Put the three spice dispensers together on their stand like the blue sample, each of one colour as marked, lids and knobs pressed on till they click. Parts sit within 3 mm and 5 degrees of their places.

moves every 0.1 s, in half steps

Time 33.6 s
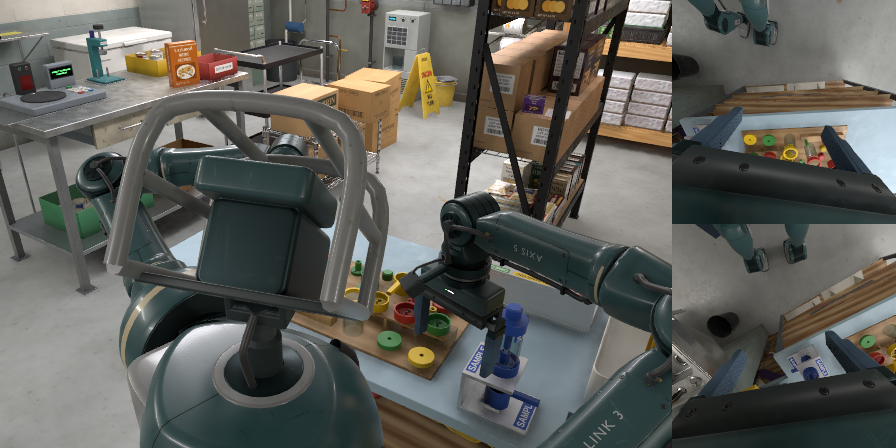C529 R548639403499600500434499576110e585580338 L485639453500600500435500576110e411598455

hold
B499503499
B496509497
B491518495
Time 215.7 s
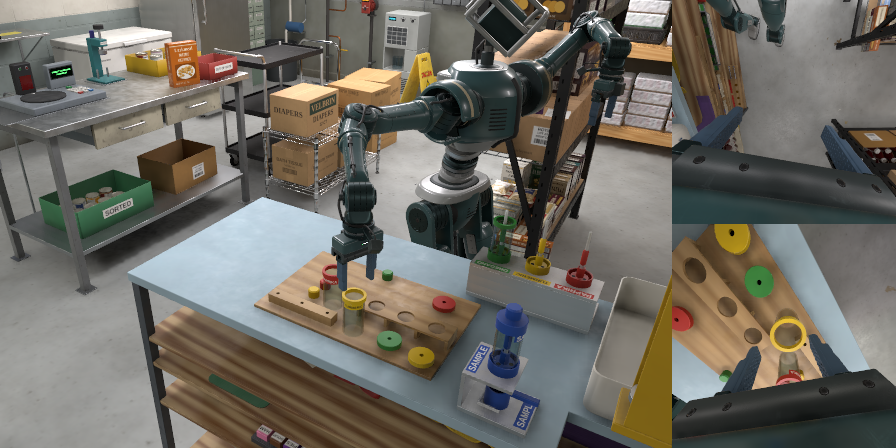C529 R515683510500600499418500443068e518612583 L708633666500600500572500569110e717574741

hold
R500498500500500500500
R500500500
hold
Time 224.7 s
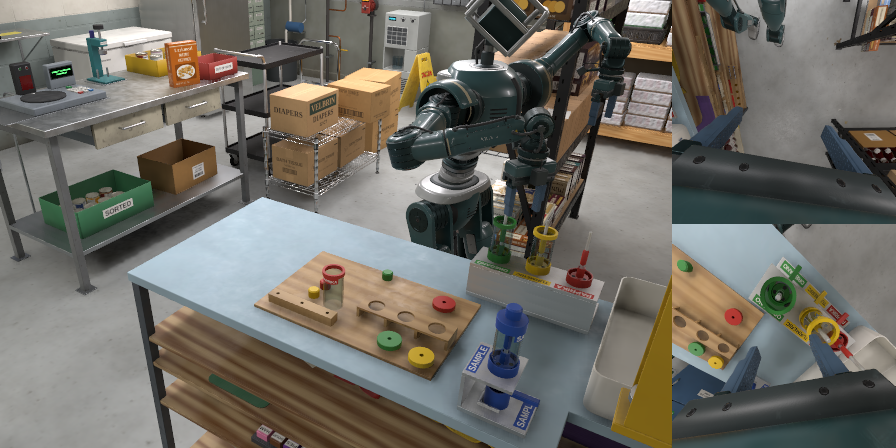C529 R612653542500600500593500537069e546620560 L708633666500600500572500569110e717574741

R407520493500462502500
R407520493500462500500
R405520494502462500500
R405522494502462502500
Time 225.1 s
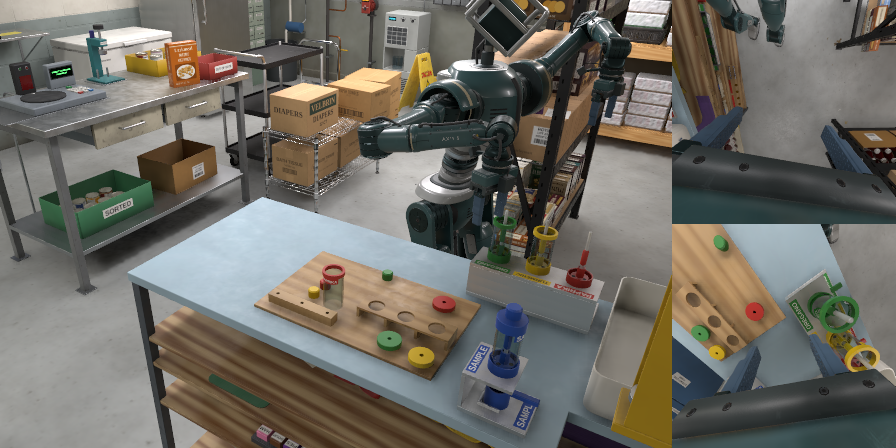C529 R595656541500600500581500559069e529618571 L708633666500600500572500569110e717574741

R407522493500460502500
R407520493500460500500
R405520494500462500500
R405522494500462500500e458486563
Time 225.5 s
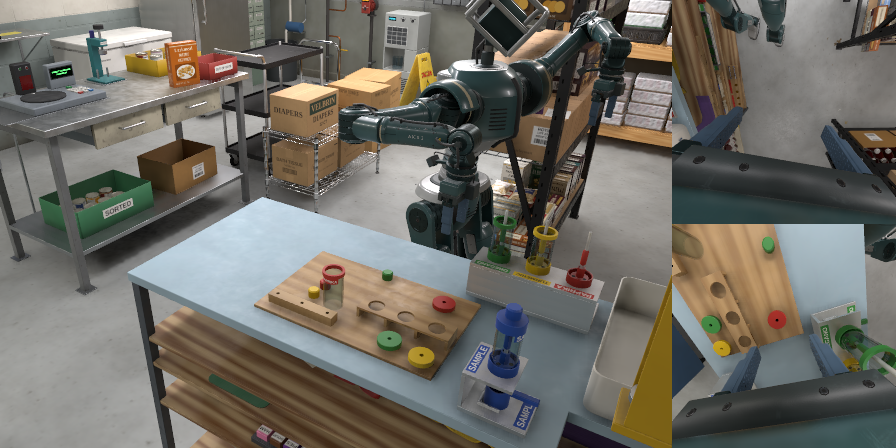C529 R572662539500600500558500581069e516613585 L708633666500600500572500569110e717574741

R407522493500462500500e465490558
R407520493500462500500e469494556
R407520493500460502500
R407520493500460502500
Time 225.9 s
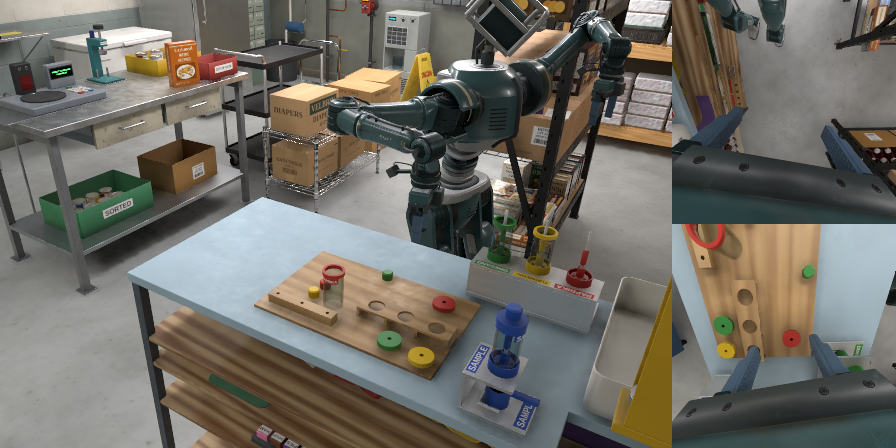C529 R552666538500600500533500595069e509611597 L708633666500600500572500569110e717574741

R405522494500462500500
R405522494500462500500
R407520493500460500500
R407520493500460500500
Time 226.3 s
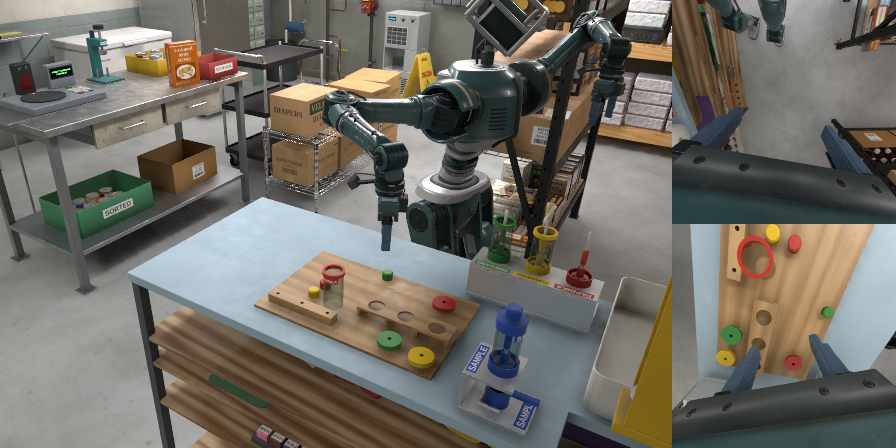C529 R531671536500600500504500600069e506610606 L708633666500600500572500569110e717574741

R407522493500462500500
R407524491500462502500e495510514
R407526491500462502500
R411530493500462500500
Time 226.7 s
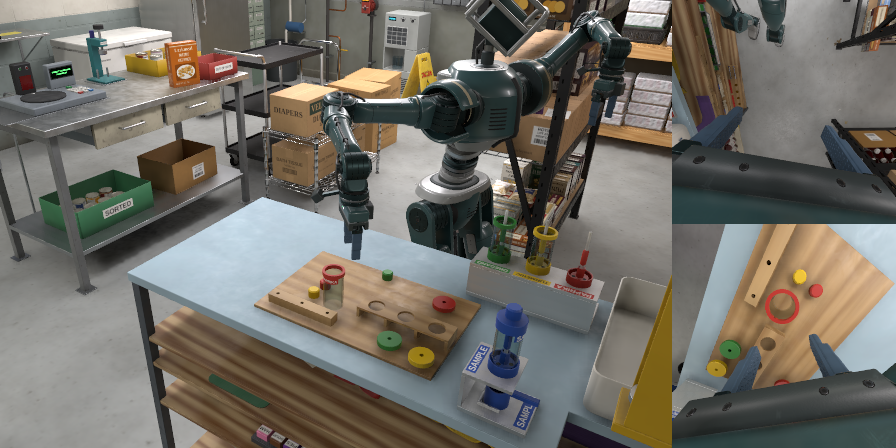C529 R511676535500600500477500597069e505611609 L708633666500600500572500569110e717574741

R430540496498470500500
R454544497498480500500
R478528497500490502500
R494510498
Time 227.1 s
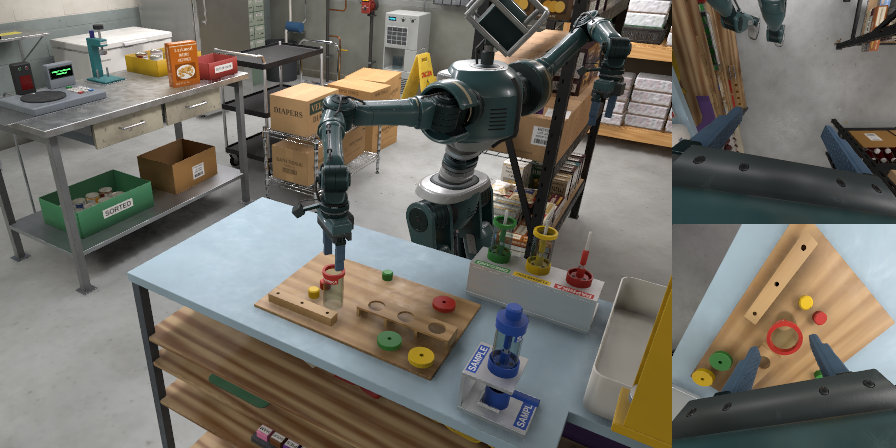C529 R502683534500600499464500593069e505613608 L708633666500600500572500569110e717574741

hold
hold
R504516502
R504534504500500498500
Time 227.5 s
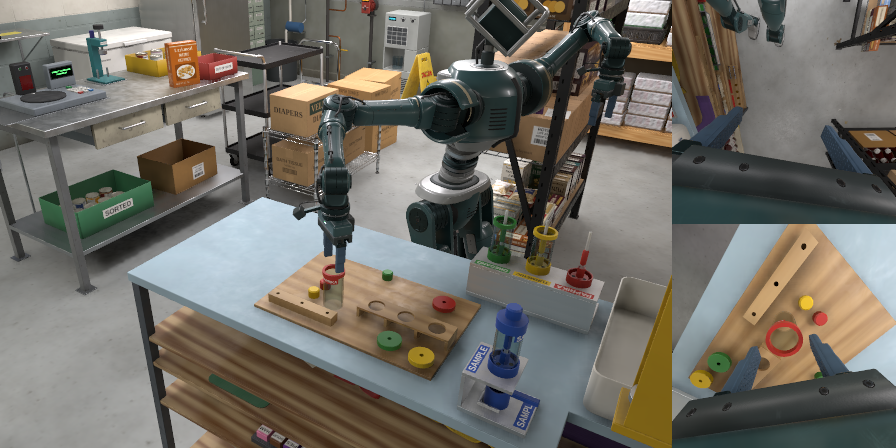C529 R502686535499600499464500593069e505613608 L708633666500600500572500569110e717574741

R504540502
R502538500
R502538500
R500536500
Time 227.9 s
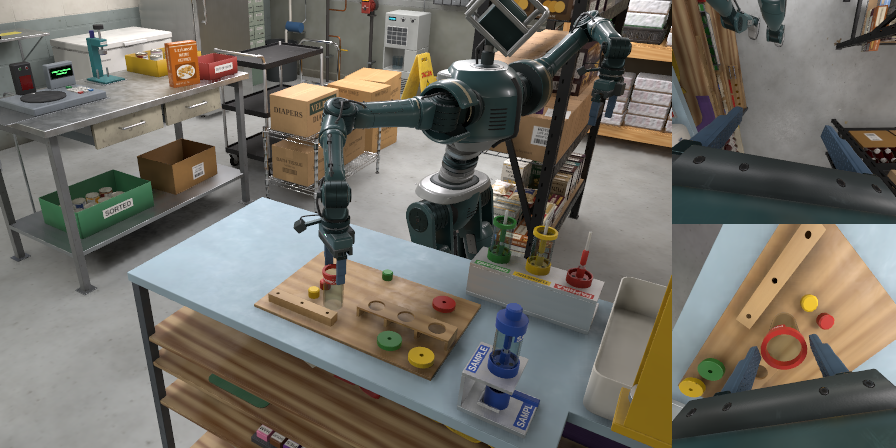C529 R503694535500600499464501593069e505615606 L708633666500600500572500569110e717574741

R500524500
R500512500500500500497
R500506500
hold
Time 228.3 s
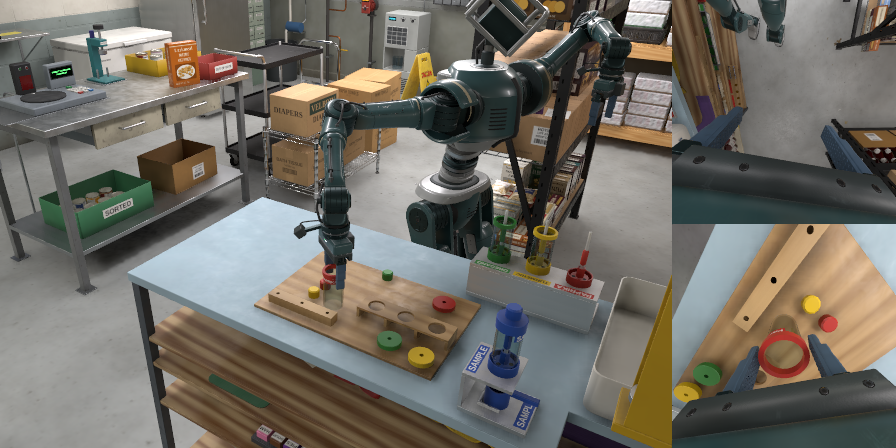C529 R503697535500600499464501593066e506615605 L708633666500600500572500569110e717574741

R500500500500500500497
hold
R500500500500500500497
hold
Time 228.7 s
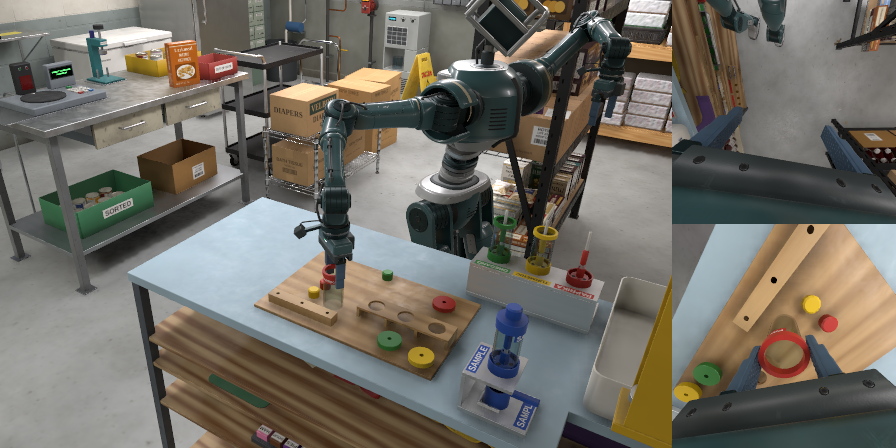C529 R503697535500600499464501593060e506615605 L708633666500600500572500569110e717574741

R500500500500500500497
hold
R500500500500500500497
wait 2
R502494502
R510468501500508500500e497496510
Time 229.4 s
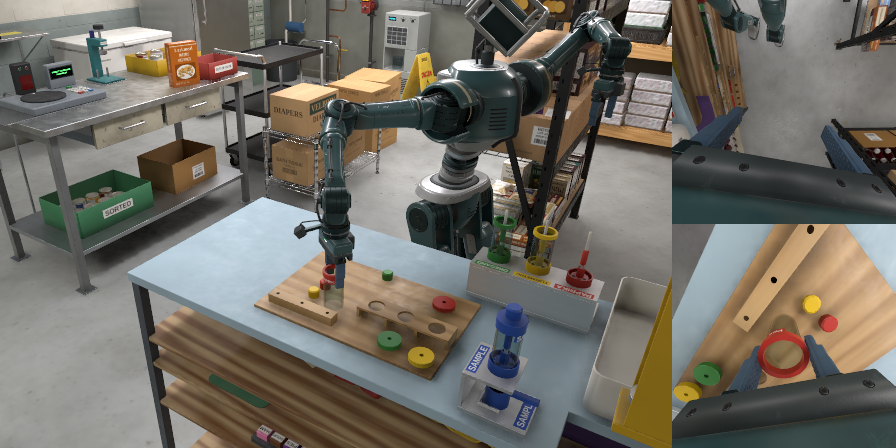C529 R503697535500600499464501593057e506615605 L708633666500600500572500569110e717574741

R526440498500518500500e495494518
R554430499500534500500e497486514
R580434497500548502500
R596442496500556502500
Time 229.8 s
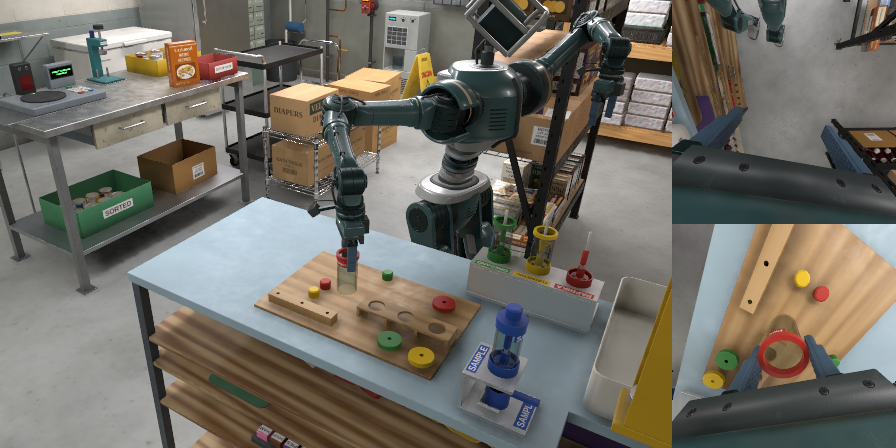C529 R514683534500600499487501599057e505612607 L708633666500600500572500569110e717574741

R602450496500562500500
R602454498500564500500
R602454498500564500500
R602454498500564500500
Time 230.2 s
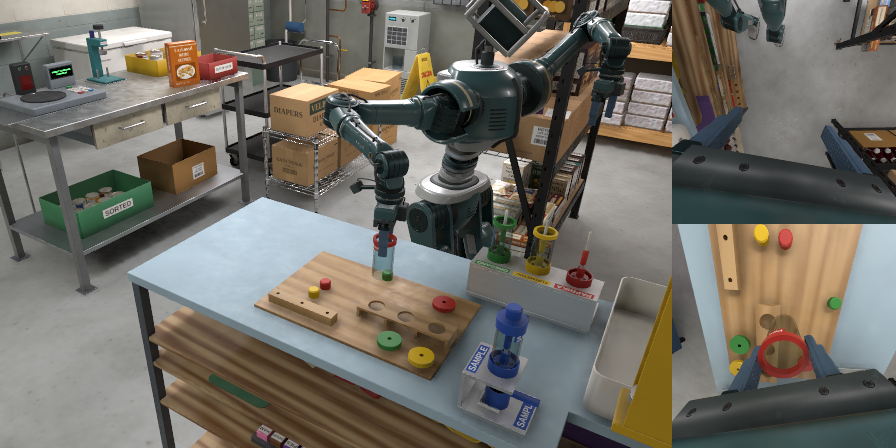C529 R536672534499600499533501594057e507611602 L708633666500600500572500569110e717574741

R602454496500564498500
R602454496500564498500
R602454496500564500500
R604456496500564500500
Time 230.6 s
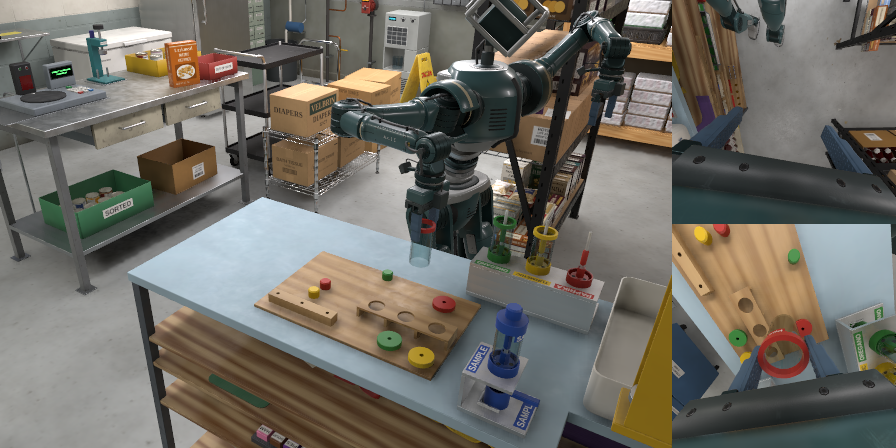C529 R558662533499600500572501569057e512612591 L708633666500600500572500569110e717574741

R604456498500564500500
R604458496500566498500
R606460496500566498500
R606462496498566500500
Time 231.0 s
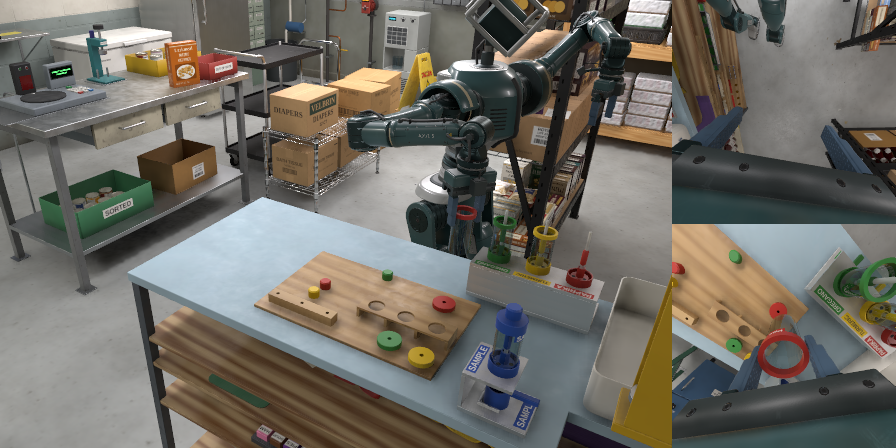C529 R581653532500600500596500528057e524616576 L708633666500600500572500569110e717574741

R606464496498566500500
R606464498498568494500e577508439
R604462500497566490500e573500450
R600462500497566488500e572498458
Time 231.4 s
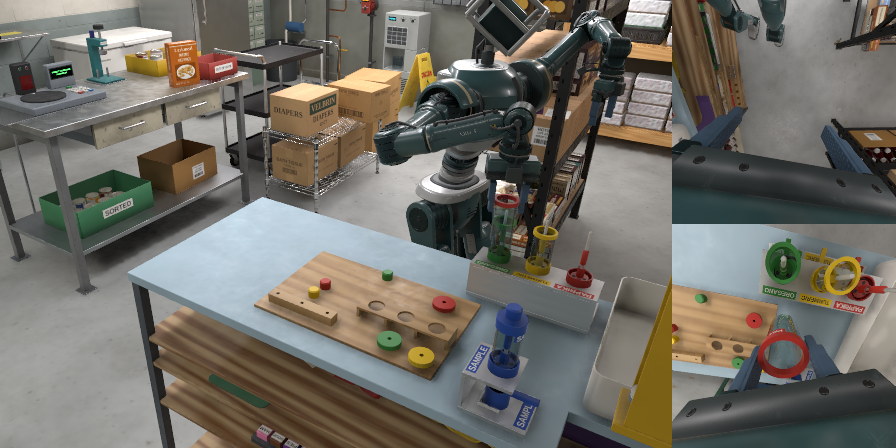C529 R604645532502600499598498480057e541618563 L708633666500600500572500569110e717574741

R598464500499566486500e570496464
R598462498501566484500e570494470
R598462498501566482500e571490476
R598464500503566482500e569486480
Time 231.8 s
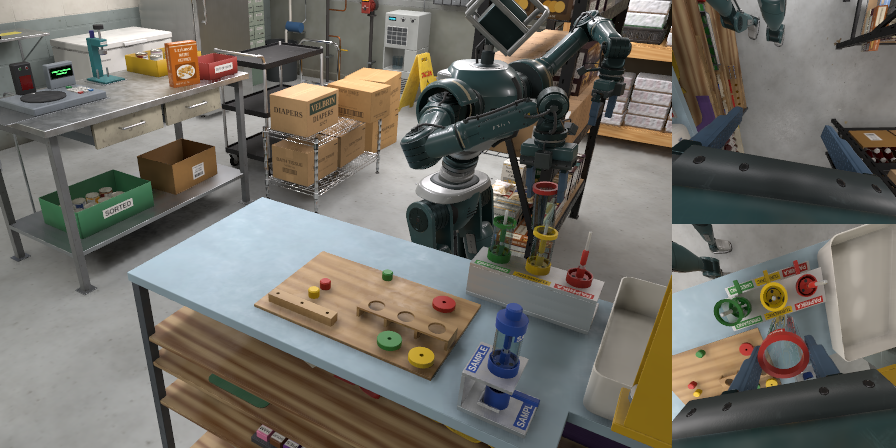C529 R625637532512599496576488436057e556617556 L708633666500600500572500569110e717574741

R600466500503566484500e569476484
R600480498505564488500e571472488
R596498498508558494500
R568526496508538506500
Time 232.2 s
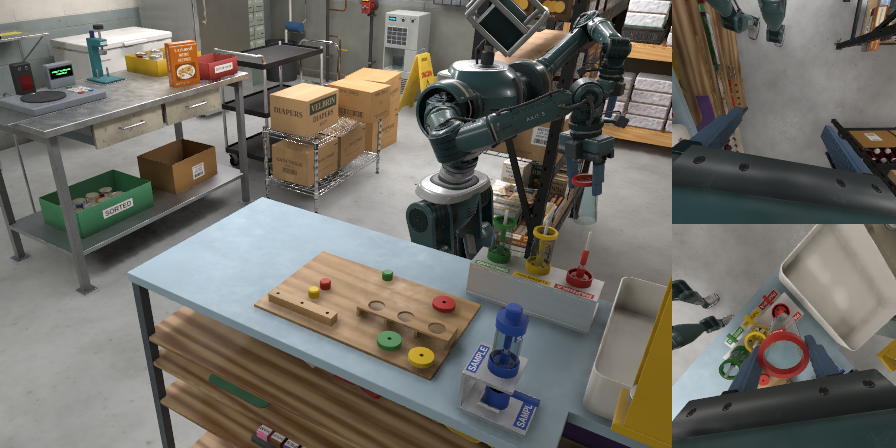C529 R647633531518598494538487408057e573612553 L708633666500600500572500569110e717574741

R536548494507516518500
R518560493509504521500
R516564495509502519500e536504502
R512580497505500514500e516512501
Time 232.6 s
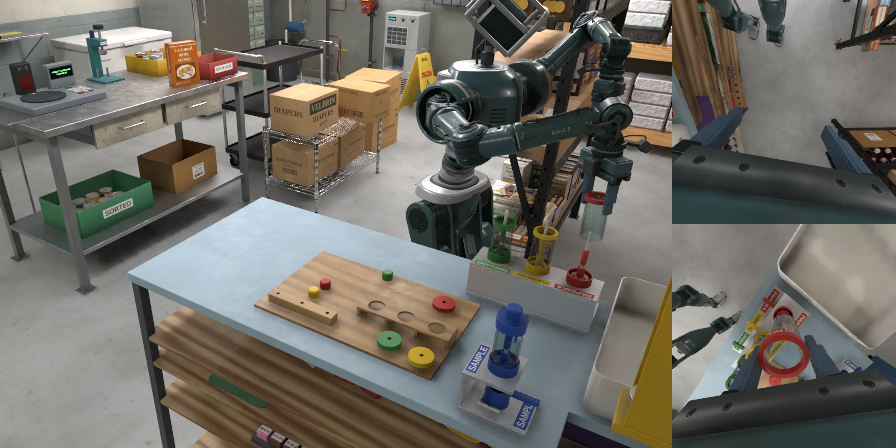C529 R653645530503600500531499405057e584614553 L708633666500600500572500569110e717575741

R504596498e498528498
R500594500500500502500
R498574500
R500540500
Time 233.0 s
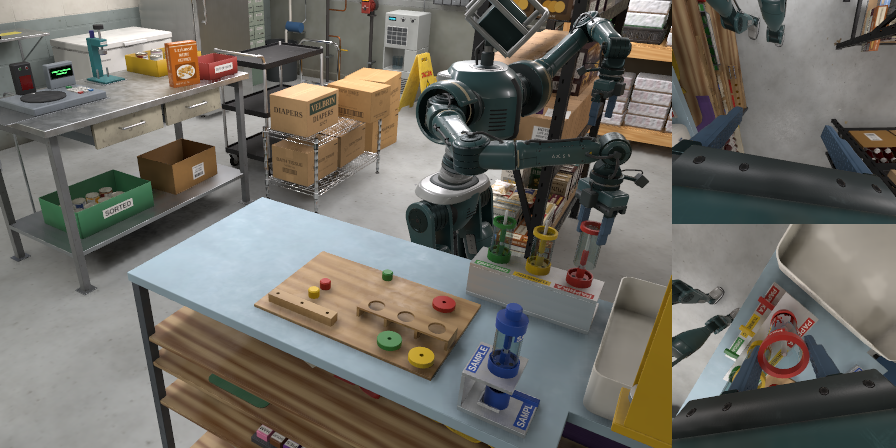C529 R654664530500600500531500405057e583620553 L708633666500600500572500569110e717575741

R500512500
hold
hold
R496508500
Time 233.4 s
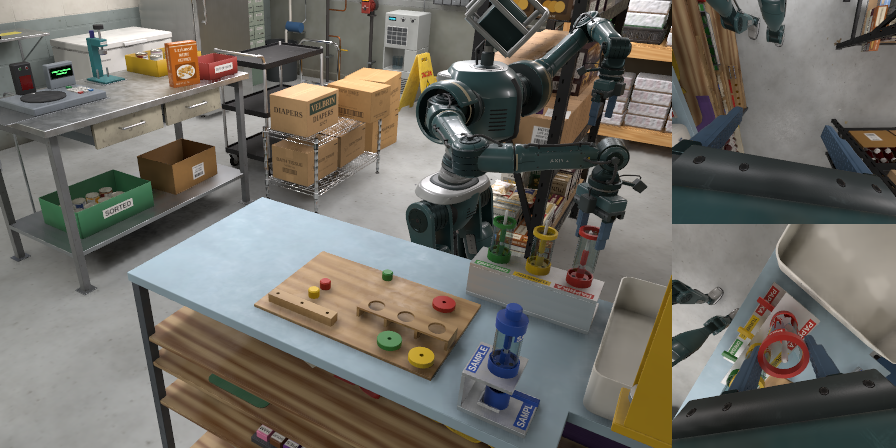C529 R654666530500600500531500405057e583621553 L708633666500600500572500569110e717575741

R494518498
R496520498500498498500
R500516500
R500516500500500500500
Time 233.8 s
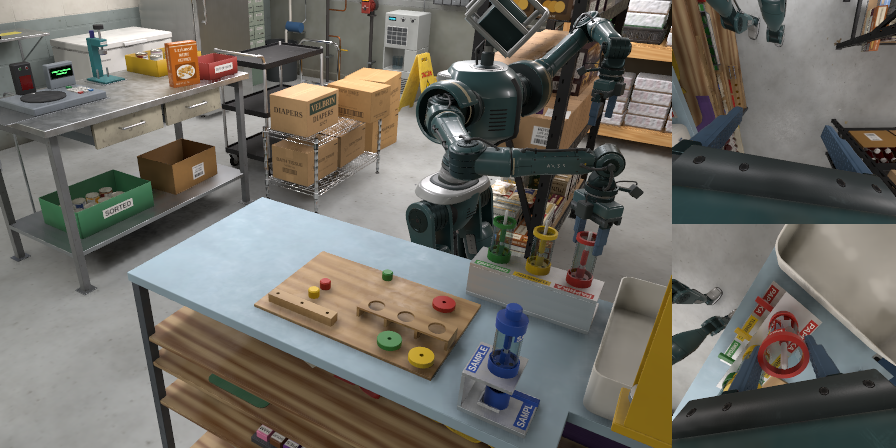C529 R653670530501600500532499405057e582623553 L708633666500600500572500569110e717575741

R500518500
R500518502
R500516502
R500510500
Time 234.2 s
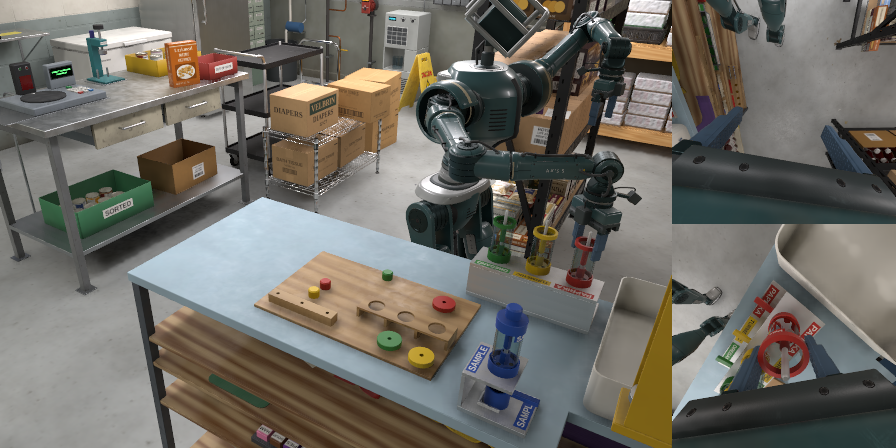C529 R653673530501600500532499405057e581624553 L708633666500600500572500569110e717575741

hold
hold
R500502500500500500512
hold
hold
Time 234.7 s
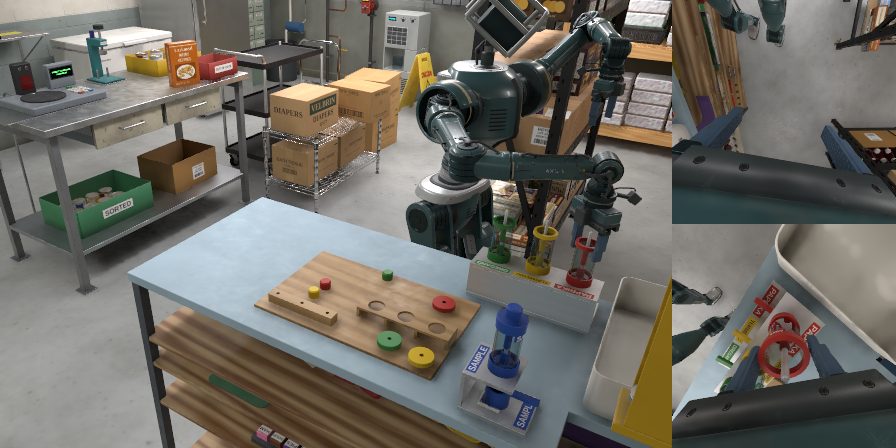C529 R653673530501600500532500405067e582624553 L708633666500600500572500569110e717575741

hold
R500494500
R500468500
R498438500
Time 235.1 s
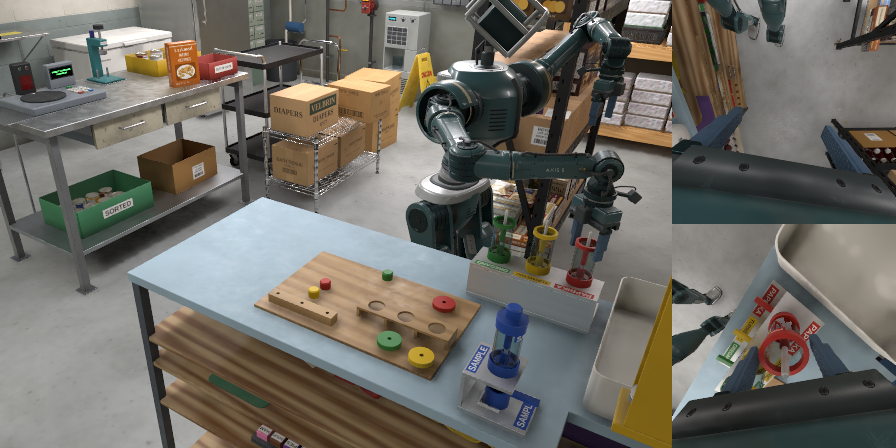C529 R653672530501600500532500405069e582624553 L708633666500600500572500569110e717575741

R484418501
R466416500e476462499 Le502500500
R436434500500498502500
R410462503
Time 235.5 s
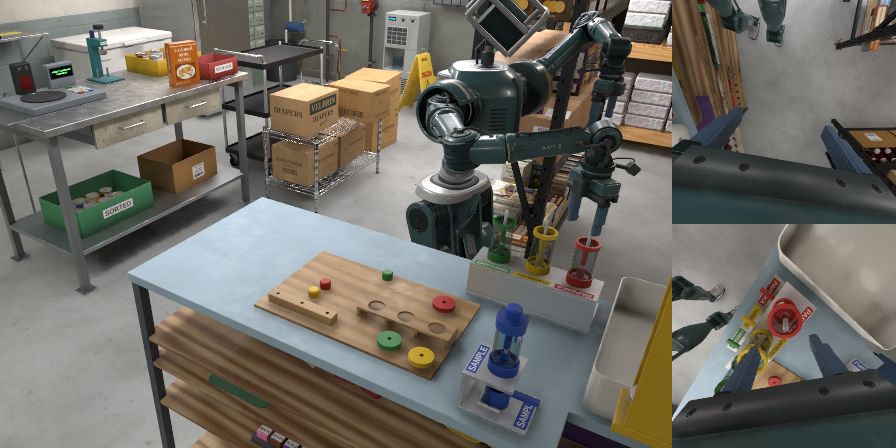C529 R645654530501600500532499405069e576617552 L708633666500600500572500569110e717575741

R398494504502498500500
R400518504502498500500
R408542503
R414556503500498502500
